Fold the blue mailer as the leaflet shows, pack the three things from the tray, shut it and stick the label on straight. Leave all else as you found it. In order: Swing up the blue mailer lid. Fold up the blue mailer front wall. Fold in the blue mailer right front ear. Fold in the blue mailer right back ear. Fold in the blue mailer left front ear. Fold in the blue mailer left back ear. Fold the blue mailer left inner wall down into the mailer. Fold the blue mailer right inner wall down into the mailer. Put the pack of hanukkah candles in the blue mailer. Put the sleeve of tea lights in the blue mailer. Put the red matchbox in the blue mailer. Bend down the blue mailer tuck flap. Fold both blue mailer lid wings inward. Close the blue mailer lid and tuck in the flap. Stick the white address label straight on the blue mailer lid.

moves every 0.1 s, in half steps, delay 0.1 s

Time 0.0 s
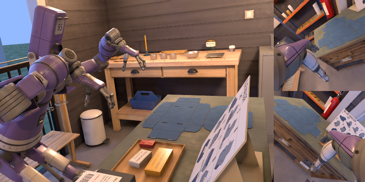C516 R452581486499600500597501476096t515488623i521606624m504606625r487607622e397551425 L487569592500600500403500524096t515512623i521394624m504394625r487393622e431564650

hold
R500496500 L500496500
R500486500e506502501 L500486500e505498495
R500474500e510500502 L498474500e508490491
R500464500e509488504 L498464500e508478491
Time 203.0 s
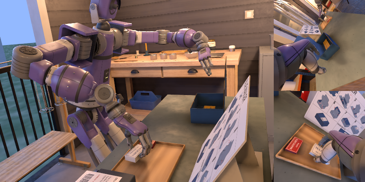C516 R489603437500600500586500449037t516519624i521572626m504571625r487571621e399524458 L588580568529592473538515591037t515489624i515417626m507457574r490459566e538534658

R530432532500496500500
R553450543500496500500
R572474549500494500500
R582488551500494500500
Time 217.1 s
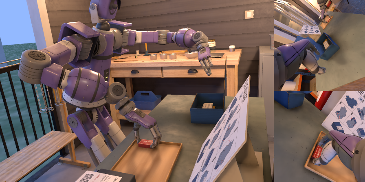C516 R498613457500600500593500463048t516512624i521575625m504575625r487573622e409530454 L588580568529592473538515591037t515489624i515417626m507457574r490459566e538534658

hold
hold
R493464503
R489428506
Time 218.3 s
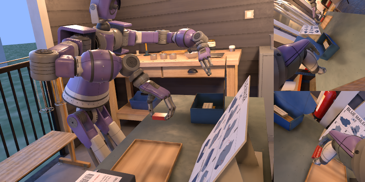C516 R519590467499600501593501464047t515512624i521575626m504574625r487573622e425531451 L588580568529592473538515591037t515489624i515417626m507457574r490459566e538534658

R608500534e614524502
R605502537t499515498r501498500
R601498545
R597500556
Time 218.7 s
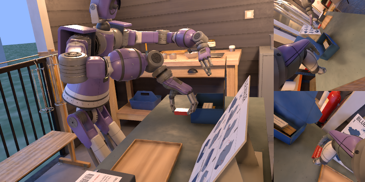C516 R541590475499600500593501465047t515512624i521575626m504574625r488573622e449535453 L588580568529592473538515591037t515489624i515417626m507457574r490459566e538534658

R584502568
R574502580498498498500e591508536
R566502590e588506542
R559502593e584508547
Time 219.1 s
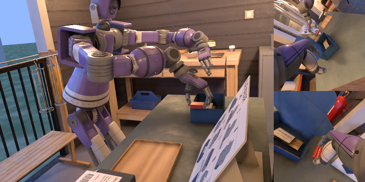C516 R557590491500600500594500465047t515512624i521574626m504574625r488573622e469537461 L588580568529592473538515591037t515489624i515417625m507457574r490459566e538534658

R555504594e579510552
R552502590e573508555
R533500558
hold
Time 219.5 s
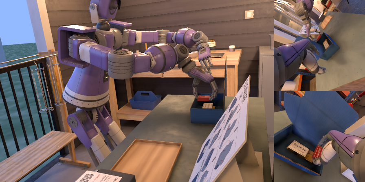C516 R567591508500600500594500465047t515512624i521574626m504574625r488573622e483539471 L588580568529592473538515591037t515489624i515417626m507457574r490459566e538534658

hold
R498500500
R500506500
R504528499
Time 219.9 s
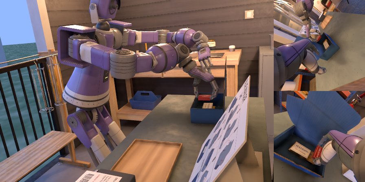C516 R567591508500600500594500465047t515512624i521574626m504574625r488573622e483539471 L588580568529592473538515591037t515489624i515417625m507457574r490459566e538534658

R507552495
R507564495
R505562497
R502558498
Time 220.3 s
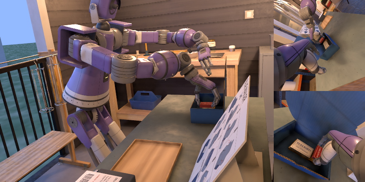C516 R568603508500600500594500465047t515512624i521574626m504574625r488573622e483546473 L588580568529592473538515591037t515489624i515417626m507457574r490459566e538534658

R500546500e501516506
R500528502
hold
hold
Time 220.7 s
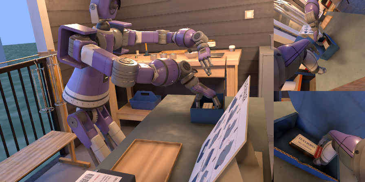C516 R569609508500600500594500465048t514511624i521574626m504574625r488573622e483548474 L588580568529592473538515591037t515489624i515417625m507457574r490459566e538534658

hold
Rt501512499i499494499m500497499
Rt500504500i500498500m500499500r500499500
Rt500499500i500501500m500501500r500501500
Rt500499500i500501500r500502500
Rt500499500i500502500m500502500r500502500
Rt500498500i500502500m500503500r500503500
Rt500495500i500507500m500507500r500507500
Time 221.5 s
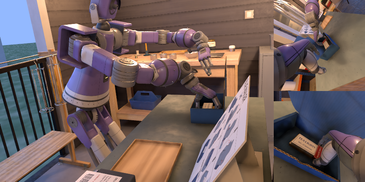C516 R568609508500600500594500465053t514509624i521577626m504577625r488576622e483548474 L588580568529592473538515591037t515489624i515417626m507457574r490459566e538534658

Ri500509500m500508500r500511500
Rt501499500
Rt501502500m500503500
Rt500503500r500501499
